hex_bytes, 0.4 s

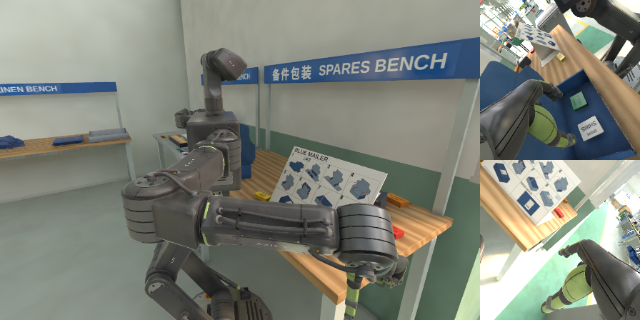R 216 365 337, 6 100 5, 69 -8 72, 96, tips 15 -11 123, 23 100 126, 7 104 126, -10 40 66, -21 39 60. L -98 363 1433, 2 100 -3, -51 4 86, 76, tips 15 -1 125, 24 -92 126, 6 -92 126, -10 -40 66, -21 -39 59. Base. Camera 543, -1 31 95, 100 3 0

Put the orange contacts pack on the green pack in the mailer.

7FA7F58048008008000008008008008008008008008008008008008008008008008167123AF81A80B5772F5800800800800800800800800800800800800800800800800800800
